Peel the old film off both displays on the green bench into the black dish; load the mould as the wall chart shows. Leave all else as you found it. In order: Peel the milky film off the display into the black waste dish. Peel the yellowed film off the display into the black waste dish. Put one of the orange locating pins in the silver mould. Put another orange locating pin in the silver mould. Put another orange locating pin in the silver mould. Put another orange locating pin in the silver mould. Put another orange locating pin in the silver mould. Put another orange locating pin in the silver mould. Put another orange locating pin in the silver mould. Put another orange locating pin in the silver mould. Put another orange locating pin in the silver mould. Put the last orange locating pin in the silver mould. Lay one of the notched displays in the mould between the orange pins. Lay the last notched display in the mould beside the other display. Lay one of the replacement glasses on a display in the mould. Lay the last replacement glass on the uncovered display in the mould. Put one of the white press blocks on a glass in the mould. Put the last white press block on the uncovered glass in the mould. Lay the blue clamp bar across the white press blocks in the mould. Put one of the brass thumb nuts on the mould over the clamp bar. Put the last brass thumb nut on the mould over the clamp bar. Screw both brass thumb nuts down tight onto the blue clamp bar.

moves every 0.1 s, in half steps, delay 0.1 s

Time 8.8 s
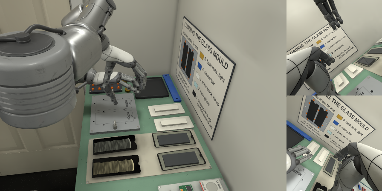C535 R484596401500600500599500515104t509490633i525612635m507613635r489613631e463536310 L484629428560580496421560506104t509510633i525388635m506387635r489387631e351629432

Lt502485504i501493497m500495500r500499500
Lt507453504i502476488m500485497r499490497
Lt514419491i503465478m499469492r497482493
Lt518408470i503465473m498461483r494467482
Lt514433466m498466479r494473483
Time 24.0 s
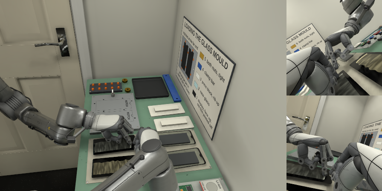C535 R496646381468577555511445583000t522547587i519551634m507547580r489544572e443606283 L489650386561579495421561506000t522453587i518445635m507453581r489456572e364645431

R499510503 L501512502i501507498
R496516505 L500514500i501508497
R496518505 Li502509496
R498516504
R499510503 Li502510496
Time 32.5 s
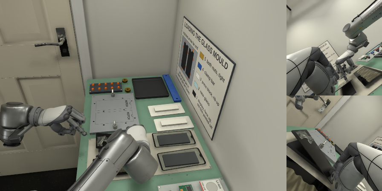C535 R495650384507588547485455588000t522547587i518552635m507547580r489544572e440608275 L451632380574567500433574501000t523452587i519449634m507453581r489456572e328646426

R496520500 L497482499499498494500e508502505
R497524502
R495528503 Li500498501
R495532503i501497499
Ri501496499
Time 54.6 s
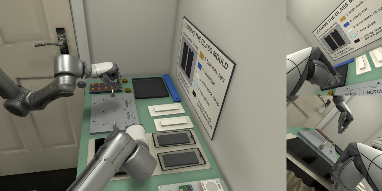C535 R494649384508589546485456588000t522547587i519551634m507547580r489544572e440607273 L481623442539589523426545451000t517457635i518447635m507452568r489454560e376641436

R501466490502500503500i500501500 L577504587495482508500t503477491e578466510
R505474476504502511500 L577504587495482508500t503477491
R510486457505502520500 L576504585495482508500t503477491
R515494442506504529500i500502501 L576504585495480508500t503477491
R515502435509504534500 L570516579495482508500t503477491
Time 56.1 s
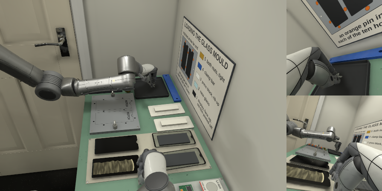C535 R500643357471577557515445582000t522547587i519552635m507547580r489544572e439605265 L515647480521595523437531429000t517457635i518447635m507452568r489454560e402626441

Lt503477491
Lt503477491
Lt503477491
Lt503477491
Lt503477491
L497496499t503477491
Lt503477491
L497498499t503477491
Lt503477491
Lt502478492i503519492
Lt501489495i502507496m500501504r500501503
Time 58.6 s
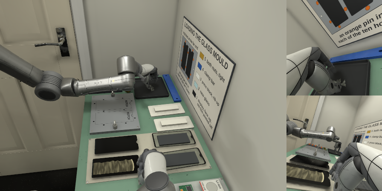C535 R500643357471577557515445582000t522547587i519552635m507547580r489544572e439605265 L514646480521595523437531429016t515472634i516427636m507453580r489456571e402626441

L496480498
L489474490
L481464476
L471450463
L468442458
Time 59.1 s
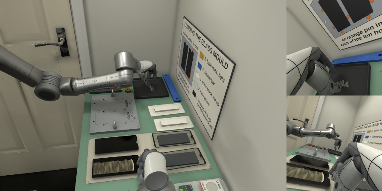C535 R500643357471577557515445582000t522547587i519552635m507547580r489544572e439605265 L511638476521595523437531429016t515472634i516427636m507453580r489456571e401627440

L473450462501500502500
L480468474
L491484489
hold
hold
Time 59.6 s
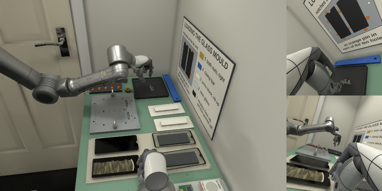C535 R500643357471577557515445582000t522547587i519552635m507547580r489544572e439605265 L507631470520595523437531429016t515472634i516427636m507453581r489456571e401628438

hold
Li500498500
Lt501494501i500484500m499500509r500501503
L497498499t507463494i501456494m498480542r499500522
Lt512438479i505434479m496428553r496466554
Lt514435467i510444475m498395523r493409544
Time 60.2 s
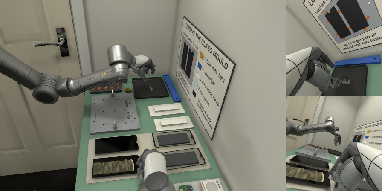C535 R500643357471577557515445582000t522547587i519552635m507547580r489544572e439605265 L507631470520595523437531429016t521438629i518381630m505430627r488454601e401628438

Li509468480m500406484r493392507
Lt504482484i507489490r496426479
Lt500498499i503495495m501490493r500483490
Lt500502501i497513511m500514511r500503501
Lt497517502i490547528m499564522r501533517
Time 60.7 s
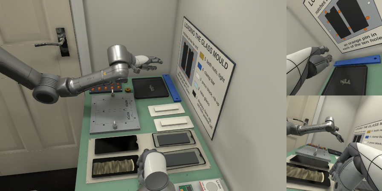C535 R500643357471577557515445582000t522547587i519552635m507547580r489544572e439605265 L507631470520595523437531429035t530399605i527351611m504343618r482353614e401628438

Lt495534493i491581527m501601492r504582505
Lt494546484i496580511m503590454r507596464
Lt496535483r506564444
Lt499518484
Lt500505496i501510497m500502492
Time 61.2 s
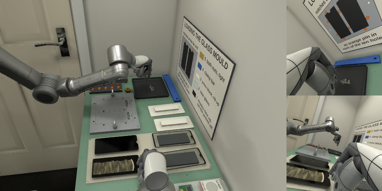C535 R500643357471577557515445582000t522547587i519552635m507547580r489544572e439605265 L507631470520595523437531429000t523448589i519444636m507453585r489456576e401628438

Lt500504498i500505499m500500495r500500495
L498498497i500502500
L494498482501504497500
L489498462501510495500
L484498433501518495500
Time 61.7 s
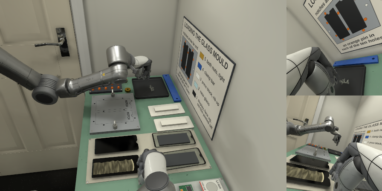C535 R500643357471577557515445582000t522547587i519552635m507547580r489544572e439605265 L506631466523595523435532431000t522452587i519449634m507453580r489456571e399630437

L480496412502524492500e466520502
L478498399504528491500e462520513
L477500398504528491500e463520501
L477500395502528492500e468522482
R499500498 L479498394502528492500e471518487
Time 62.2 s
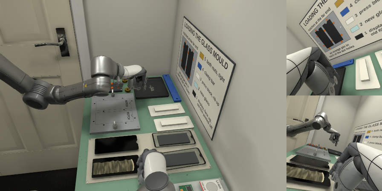C535 R500643357471577557515445582000t522547587i519552635m507547580r489544572e439605265 L501630440535592519424540449000t522452587i519450634m507453580r489456571e389636435

R497508499 L478498392502530492500e473514497
R498512501 L477498395502530492500e477508509
L477500398501528490500e479508503
R498502501 L478500397503528489500e482510492
L477500395504528491500e485510486
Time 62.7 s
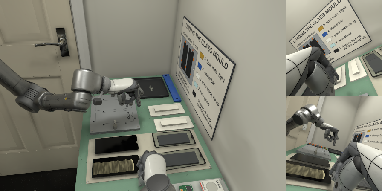C535 R500645357471577557515445582000t522547587i519552635m507547580r489544572e439606266 L496630412547588512417548471000t522452587i519450634m507453580r489456571e382639434

R497498499 L479500394502530492500
L480502396502530492500e493504492
L480504396501530490500e503496510
L481506397501528490500e509494511
L482510399502530492500e509498499
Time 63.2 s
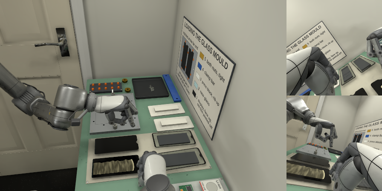C535 R500645357471577557515445582000t522547587i519552635m507547580r489544572e439606266 L491631384555583501417555494000t522452587i519450634m507453580r489456571e381640433

L485516400504530491500e504500491
L493528409504528491500
L504548432500518493500e508498493
L513562460499508498500e515494502
L515554482e512494505
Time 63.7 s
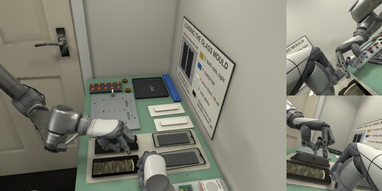C535 R500645357471577557515445582000t522547587i519552635m507547580r489544572e439606266 L491641363560580493421560510000t522452587i519450634m507453580r489456571e382640430

L510538494
L504516500
hold
hold
hold
hold
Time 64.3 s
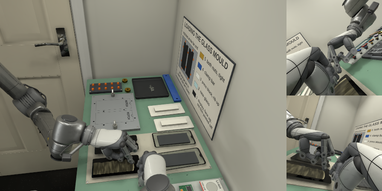C535 R500645357471577557515445582000t522547587i519552635m507547580r489544572e439605266 L492646362559580492421560511000t522452587i519450634m507453580r489456571e382640430

hold
L499498503
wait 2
L498508501
L498516501
L499518498
L498514501
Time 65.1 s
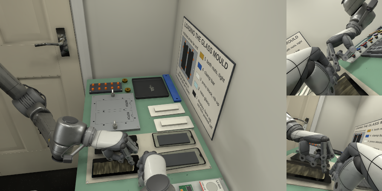C535 R500645357471577557515445582000t522547587i519552635m507547580r489544572e439605266 L493648362559580492421560511000t522452587i519450634m507453580r489456571e382640430

L498512501
L498510501
R498506504 L498514501
R499516505 L499516503
R499520505 L501516502
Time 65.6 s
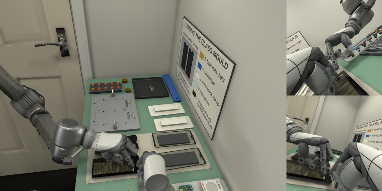C535 R499647357471577557515445582000t522547587i519552635m507547580r489544572e439606267 L492650362560580492421561511000t522452587i519447635m507453580r489456571e381640429

R498518504
R498514504
R499510503
R500508500
R500510500 Li500502499
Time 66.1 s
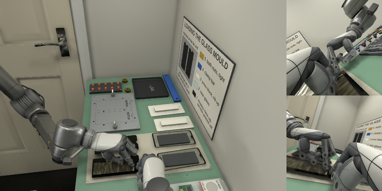C535 R499650358471577557515445582000t522547587i519552635m507547580r489544572e439607269 L492650362560580492421561511000t522452587i518447635m507453580r489456571e381640429

Ri499500500
hold
hold
Ri500499499 L499516503i500502499
Ri500498499 L497516502
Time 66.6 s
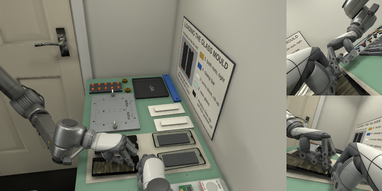C535 R499650358471577557515445582000t522547587i518553635m507547580r489544572e439607269 L492650362560579492421561511000t522452587i518447635m507453580r489456571e381640429

L497516502i500503499
Ri500496499 L494516501
L494516501
L494514501i501507498
Ri500497499 L494514501i501508497
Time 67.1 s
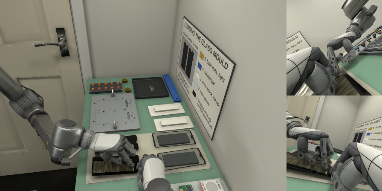C535 R499650358471577557515445582000t522547587i518552635m507547580r489544572e439607269 L491650362560579492421561511000t522452587i518443636m507453580r489456571e379641429

L491514501
L491512501i501509497
L491510501i502512496
L488510500i502515495
L486510499e494502506
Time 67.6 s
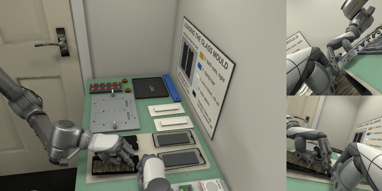C535 R499650358471577557515445582000t522547587i518552635m507547580r489544572e439607269 L489651362560579492421561510000t522452587i517437637m507453580r489456571e378642429

L483510499i503519494e494502506
L483508499
L483508499i504522493
L483506499i504524493
Ri500497499 Li504525492
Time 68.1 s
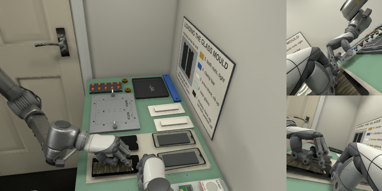C535 R499650358471577557515444582000t522547587i518552635m507547580r489544572e439607269 L486651361560579492421561510000t522452587i517438637m507453580r489456571e376642430

Li504523492
Li504522492
Li501522490
Li498520491
L491516501i502520491
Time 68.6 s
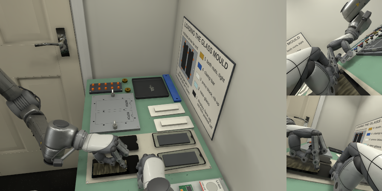C535 R499650358471577557515444582000t522547587i518552635m507547580r489544572e439607269 L486650361560579492421561510000t522452587i519447635m507453580r489456571e376642430

L483516503i503520491
Ri500496499 L478514502
L475516501i504520491
L474516499
L472516500i505520491
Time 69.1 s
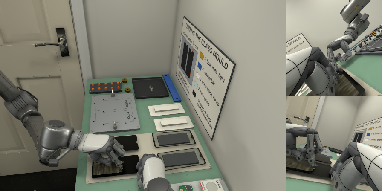C535 R499650358471577557515444582000t522547587i518552635m507547580r489544572e439607269 L482650361560579492421561510000t522452587i518447635m507453580r489456571e373643430

Ri501495498 L472516500
L474516499
L474516499i505520490
Ri500496499 L472516500e482502508
L472516500i505520490
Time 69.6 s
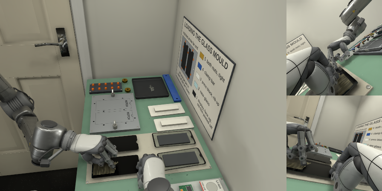C535 R499650358471577557515444582000t522547587i519553635m507547580r489544572e439607269 L475650360560579492421561510000t522452587i518448635m507453580r489456571e368644431

Ri500495498 L474516499i505522490
Ri501494498 L473514497i505520491
L473516497i505521490
L474516499
L474516499i505521490
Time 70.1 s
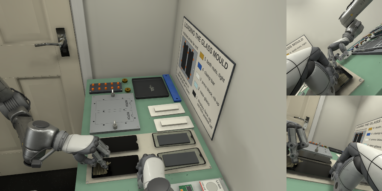C535 R499650358471577557515444582000t522547587i519552635m507547580r489544572e439607269 L469650360560579492421561510000t522452587i518448635m507453580r489456571e363645431

L474516499
L474516499
L481516500
hold
hold
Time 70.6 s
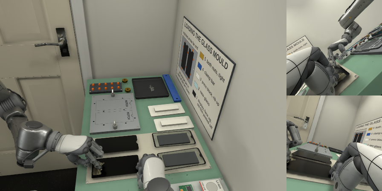C535 R499650358471577557515444582000t522547587i519552634m507547580r489544572e439607269 L465650359560579492421561510000t522452587i518448635m507453580r489456571e359646431

Ri500495498 L497514502
R499508498497500495500 L497508502
R497504499496500489500 L499500503i505522490
R497500499492500479500i500497499 L501494502e512498505
R495494499490500471500 L498488501i505517491
R493490500489500465500 L484482500i504516491
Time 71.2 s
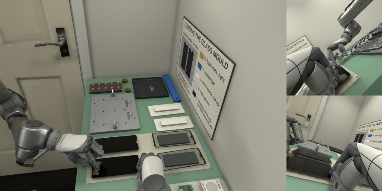C535 R499650358479581554509446584000t522547587i519550634m507547580r489544572e437607265 L466649360560580492421560510000t522454587i520457631m507453580r489456571e361646431

R489486502490500464500e491490466 L468480500i502508496
R488488507490498464500 L457490502i499496502
R488492512491498466500i500501500 L457502502i499494503
R490496511494498474500i500502501 L470516501i499495502
R493496509497500483500 L484522500
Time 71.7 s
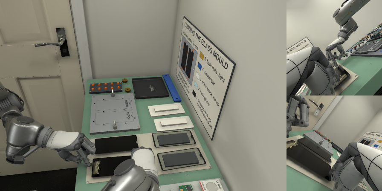C535 R498648359505588547492454588000t522547587i519548633m507547580r489544572e435606258 L457647360559580492421560511000t522454587i520454632m507453580r489456571e354646432

L497520499i500498501
Ri499502501 L505514501i500498501
L508506502i499497501e513500506
L509502504
L511500503
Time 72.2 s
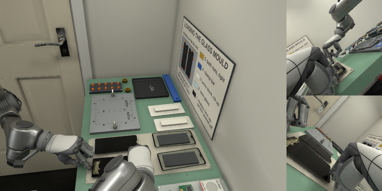C535 R498648360510588546490455589000t522547587i519551634m507547580r489544572e434606257 L458651360559580492421560511000t522453587i519450634m507453580r489456571e354646433

R497498502499500498500 L510498501
L505498501
R497500499 L498498501
R498504501 L491494501
R498510501 L484488500499500498500
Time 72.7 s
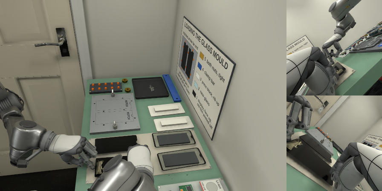C535 R498648360510588545490455589000t522547587i519551634m507547580r489544572e434606257 L459651360559580492421560511000t522452587i519449634m507453580r489456571e355646432

R498510501 L483480499500500496500
R498506501 L483472499499498494500
R498504501i500499500 L484456496499494487500e494502490
R498506501 L484440496498492480500
R498508501i500499500 L485432495498492478500
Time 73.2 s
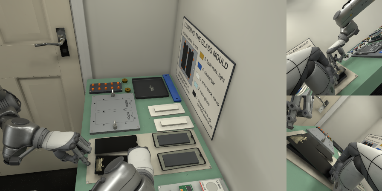C535 R498650360510588546490455589000t522547587i519551634m507547580r489544572e434607258 L456642359565575493425566508000t522452587i519449634m507453580r489456571e352647430

R497510499i500501500 L485434495498492478500
R496514500 L491448496499492482500
R497520502i500499500 L495466499499496487500e505502492
R498524504 L498484501499498494500e507500500
R496530505
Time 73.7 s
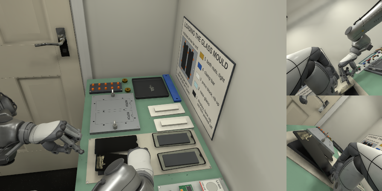C535 R498650359511588546490455589000t522547587i518554635m507547580r489544572e433608258 L453629358576564496436577503000t522452587i519449634m507453580r489456571e351647427

R494532506
R493536504i501496499
Ri501495498
R494536506i501493498
hold
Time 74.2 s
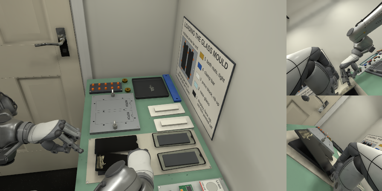C535 R499651359511587547490454588000t522547587i518555635m507547580r489544572e433608258 L453628358577564496436577503000t522452587i519449634m507453580r489456571e352647427

Ri501493498
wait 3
Ri501492497 L502500503
Ri502491497
Ri502490497
L501500502
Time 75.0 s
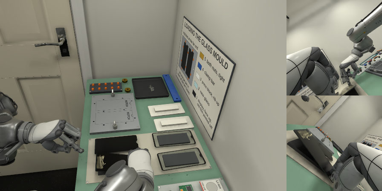C535 R499650360511587547490454588000t522547587i518554635m507547580r489544572e433608259 L454628358577564496436577503000t522452587i519449634m507453580r489456571e352647427

hold
Lt500500501i500497501
Ri502490496 Lt498501516i498484504
Ri502489496 Lt494516539i497463504
Ri502488496 Lt489545544i498453501
Lt489551528i500456496
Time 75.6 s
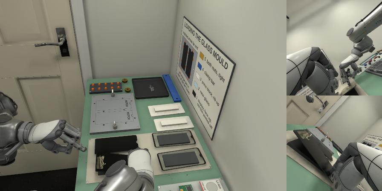C535 R499650359511587547490454588000t522547587i518555635m507547580r489544572e433608259 L454628358577564496436577503005t518460617i516424639m507453580r489456571e352647427

Lt493540507
Ri502488496 Lt497518498
Lt499507498
hold
L501502502t501496500i500503501
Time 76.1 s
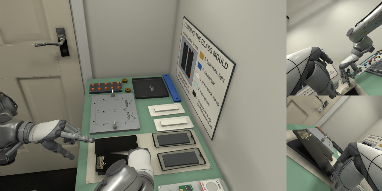C535 R499650360511587547490454588000t522547587i518553635m507547580r489544572e433608259 L454628358577564496436577503073t509509633i517388634m507453580r489456571e352647427

L501506502501500497500t501492500i499507501
L502510503501500495500t502490501i500510501
Ri502487495 L504512502500500496500t502490500i500510500
L504514502499498494500t502490501i500509500
L503512501499498494500t502490500i500510500
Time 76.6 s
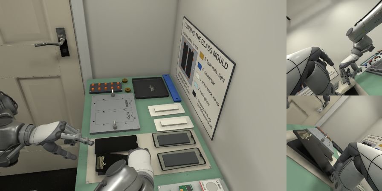C535 R499650360511587547490454588000t522547587i518554635m507547580r489544572e433608259 L454630358578562497438578503056t511499634i516399636m507453580r489456571e351647428

L503512501500500496500t502490500i500510500
L504512502500500496500t502490500i500511500
L504514502500500493500t502490500i500510500
Ri503487495 L503512501500500493500t502491500i500511500
L503512501500500496500t501492500i500511500
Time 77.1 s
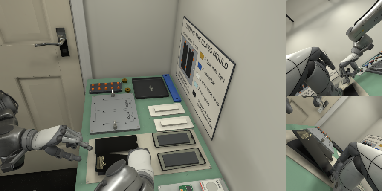C535 R499650360511587547490454588000t522547587i518553635m507547580r489544572e433608259 L455634358582557497443582502030t513481634i516417636m507453580r489456571e351647430

Ri502486494 L502512503500498496500t501493500i500511500
L502512503499498494500t501492500i500506500
Ri502485493 L501512502499500494500t500501500
Ri503484493 L503512501500500496500t500495499i501508498m500500499r500500499
Ri503484493 L504514500500500496500t500499500i500502500m499500500r501500500
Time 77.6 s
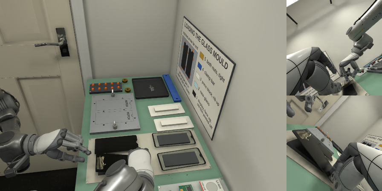C535 R499650360511587548490453588000t522547587i519554635m507547580r489544572e433608259 L455637358585553498447585501016t515473634i517428636m507453580r489456571e352647432

L503512501499500494500t501496500m500500501
L501512502500498493500t500498500i500501500m500500501
L504512502501498495500t501491498i501509497m500500497r500500498
Ri502483493 L504514502500500496500t500499500i499499500m500499500r499500500
L503512501500500496500i499496501m500500501
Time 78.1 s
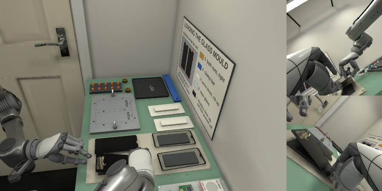C535 R499650360511587548490453588000t522547587i519554635m507547580r489544572e433608259 L456639358587549499451587501007t516467633i517434635m507453580r490456571e353646433

L503512501499500494500r500500501
Ri502483493 L507510500499500494500
L511512503500500496500
L516512504
L522510506
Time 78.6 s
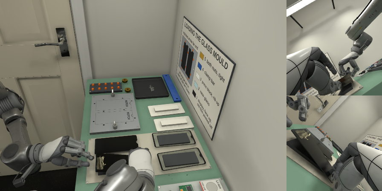C535 R499650360511587547490454588000t522547587i519553635m507547580r489544572e433608259 L458643359590544498456590500010t515468634i517431635m507453581r489456571e357646434

L525506504
L525506504
Ri502485493 L525506504
L524504505
L518504503
